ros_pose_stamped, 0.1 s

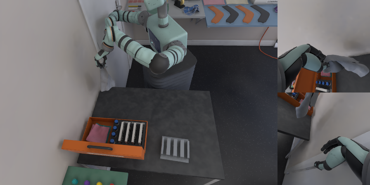R 428 -183 219, 0 0 -100, 88 47 0, 36, tips 13 15 104, 18 64 105, 4 64 105. L 506 145 374, 0 0 -100, -100 -8 0, 0, tips 14 -36 103, 18 -47 105, 3 -46 105. Base. Camera 516 867 1010, -16 -57 -80, -93 37 -8
right_pose: {position: {x: 0.4277, y: -0.1835, z: 0.2194}, orientation: {x: -0.517, y: -0.856, z: -0.001, w: 0.001}}
right_gripper: {position: 0.0362}
right_thumb: {thumb_x: 0.0127, thumb_y: 0.0151, thumb_z: 0.1044}
right_index: {index_x: 0.0178, index_y: 0.0637, index_z: 0.1051}
right_middle: {middle_x: 0.0037, middle_y: 0.0640, middle_z: 0.1050}
left_pose: {position: {x: 0.5060, y: 0.1446, z: 0.3739}, orientation: {x: 0.736, y: -0.676, z: -0.002, w: 0.002}}
left_gripper: {position: 0.0000}
left_thumb: {thumb_x: 0.0138, thumb_y: -0.0356, thumb_z: 0.1031}
left_index: {index_x: 0.0183, index_y: -0.0467, index_z: 0.1052}
left_middle: {middle_x: 0.0030, middle_y: -0.0461, middle_z: 0.1051}
base: {forward: 0.0000, left: 0.0000, turn_left: 0.000}

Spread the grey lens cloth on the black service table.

right_pose: {position: {x: 0.4253, y: -0.1815, z: 0.2209}, orientation: {x: -0.517, y: -0.856, z: 0.000, w: -0.001}}
right_gripper: {position: 0.0358}
right_thumb: {thumb_x: 0.0128, thumb_y: 0.0150, thumb_z: 0.1044}
right_index: {index_x: 0.0178, index_y: 0.0636, index_z: 0.1052}
right_middle: {middle_x: 0.0037, middle_y: 0.0645, middle_z: 0.1051}
left_pose: {position: {x: 0.5031, y: 0.1471, z: 0.3751}, orientation: {x: 0.737, y: -0.676, z: 0.001, w: 0.002}}
left_thumb: {thumb_x: 0.0147, thumb_y: -0.0510, thumb_z: 0.0963}
left_index: {index_x: 0.0168, index_y: -0.0348, index_z: 0.1000}
left_middle: {middle_x: 0.0039, middle_y: -0.0405, middle_z: 0.1025}
base: {forward: -0.0166, left: 0.0077, turn_left: 0.070}
